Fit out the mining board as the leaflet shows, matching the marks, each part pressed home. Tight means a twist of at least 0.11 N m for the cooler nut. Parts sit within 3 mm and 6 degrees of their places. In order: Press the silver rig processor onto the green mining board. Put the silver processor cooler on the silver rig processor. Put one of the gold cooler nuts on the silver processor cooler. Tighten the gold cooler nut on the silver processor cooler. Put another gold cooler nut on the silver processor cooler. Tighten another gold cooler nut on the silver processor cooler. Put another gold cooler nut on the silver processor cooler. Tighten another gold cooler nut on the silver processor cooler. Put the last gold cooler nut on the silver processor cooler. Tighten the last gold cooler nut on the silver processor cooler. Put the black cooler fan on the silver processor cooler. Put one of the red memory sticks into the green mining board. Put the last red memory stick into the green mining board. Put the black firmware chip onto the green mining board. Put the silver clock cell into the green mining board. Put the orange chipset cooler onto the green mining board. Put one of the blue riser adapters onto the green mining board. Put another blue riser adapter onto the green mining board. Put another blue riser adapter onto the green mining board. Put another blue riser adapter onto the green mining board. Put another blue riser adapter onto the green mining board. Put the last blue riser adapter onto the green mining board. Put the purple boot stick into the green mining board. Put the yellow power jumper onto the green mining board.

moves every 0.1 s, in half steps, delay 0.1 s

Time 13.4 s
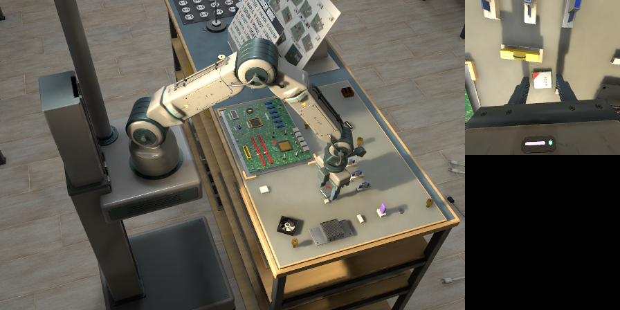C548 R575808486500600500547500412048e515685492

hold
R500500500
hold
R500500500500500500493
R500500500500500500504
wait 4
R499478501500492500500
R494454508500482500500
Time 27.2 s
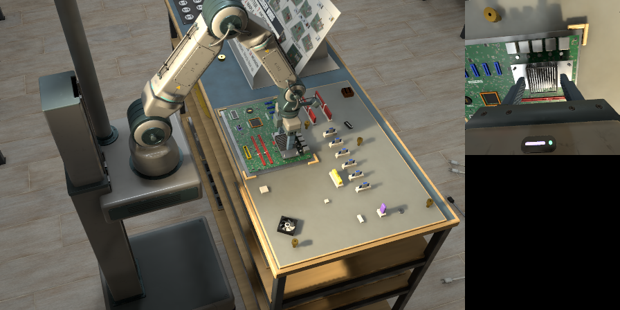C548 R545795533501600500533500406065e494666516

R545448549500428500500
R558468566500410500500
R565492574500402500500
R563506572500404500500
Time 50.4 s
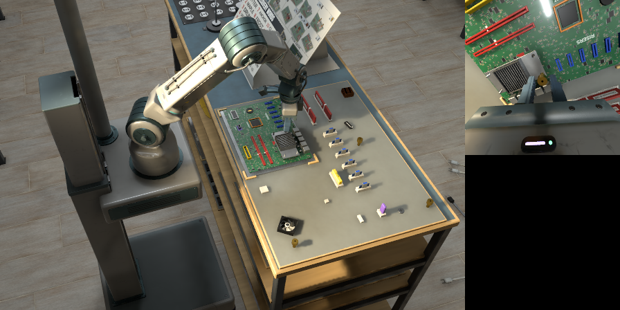C548 R546796547501600500503500600027e507675499

hold
hold
R500500500500506500500
R500500500500540500500
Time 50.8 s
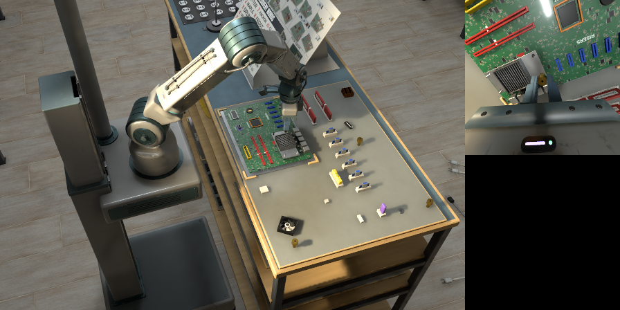C548 R546796547501600500503500600016e507675499

R499500499500576500500
R499500499500604500500
R500500500499618501500
R500500500499624501500
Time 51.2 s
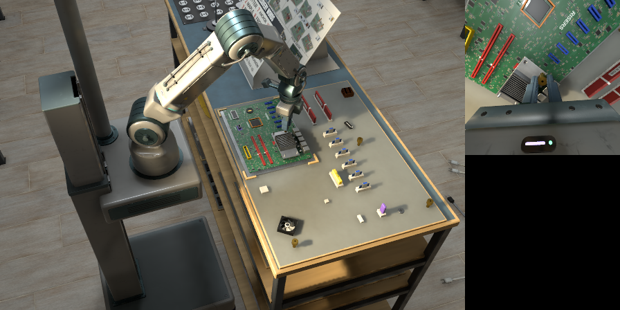C548 R546796547501600500556499583016e504673503

R500500500500626500500
R500500500499626499500
R500500500497624500500
R500500500500624500500
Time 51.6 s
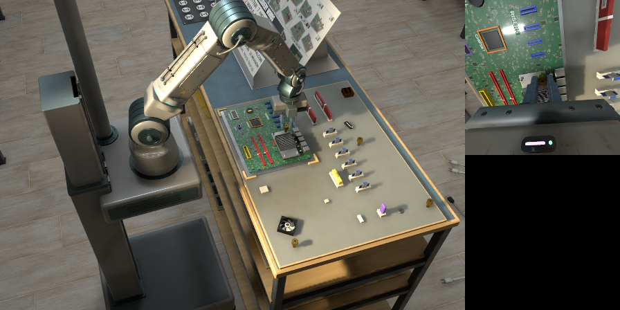C548 R546796547501600500600499497016e500670514

R500500500500624500500
R500500500500626500500
R500500500500626500500
R500500500500624500500
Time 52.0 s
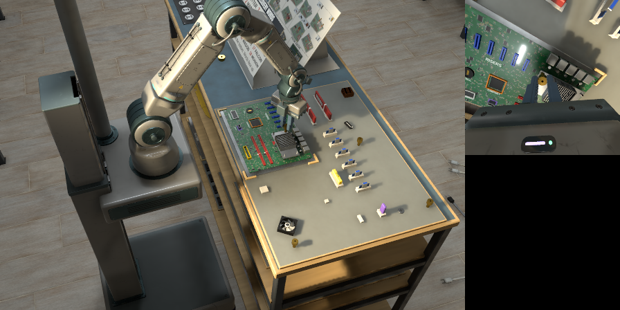C548 R546796547501600500569500428016e497669520

R500500500500624500500
R500500500500624500500
R501500499500626500500
R501500499500626500500
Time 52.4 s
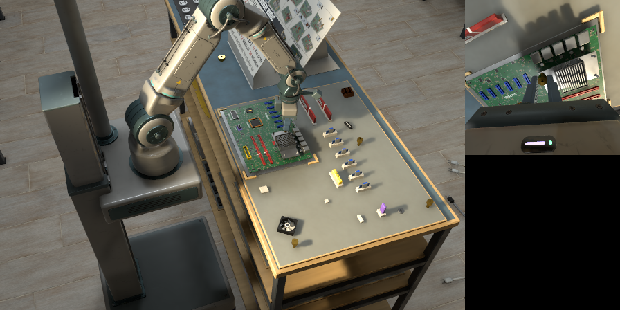C548 R546796547501600500488500401016e493669528

R501500499500624500500
R501500499499624501500
R501500499497620500500
R500500497499600499500
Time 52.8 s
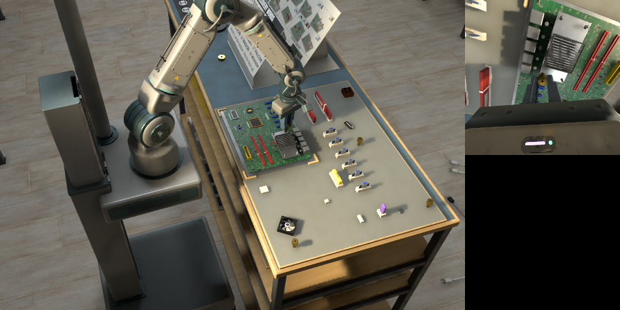C548 R546796547500600500415500447016e490670536

R500500497499576499500
R500500497500554500500
R500500497500540500500
R500500497500532500500
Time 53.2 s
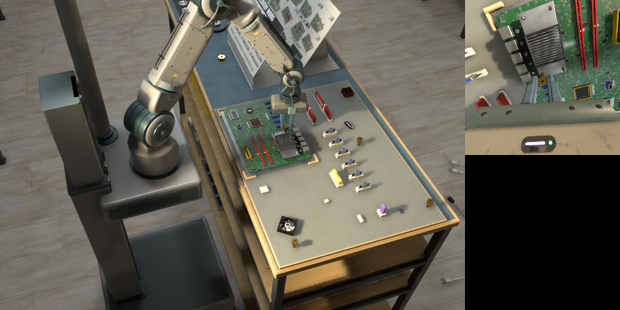C548 R546796547501600500400501495016e487671542

R500500497500530500500
R499500499500522500500
R499500499497516500500
R500500500500498500500
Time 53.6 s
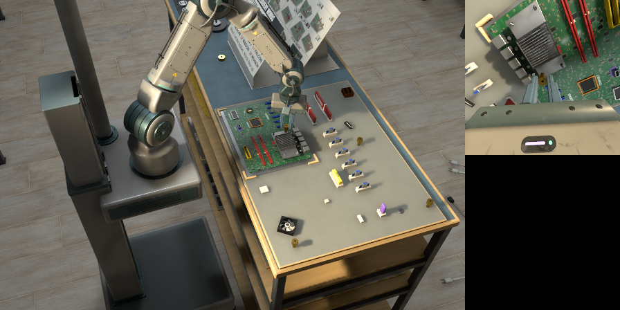C548 R546796547501600500401501513016e487672544

hold
hold
hold
hold
R501500499500498500514
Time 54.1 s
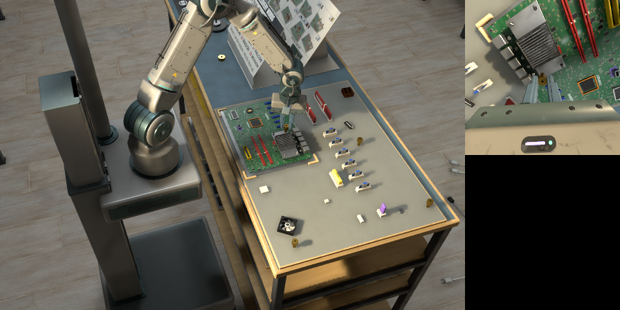C548 R546796547501600500401501512016e487672544

hold
hold
hold
R500496500500498500500
R503478500500492500500
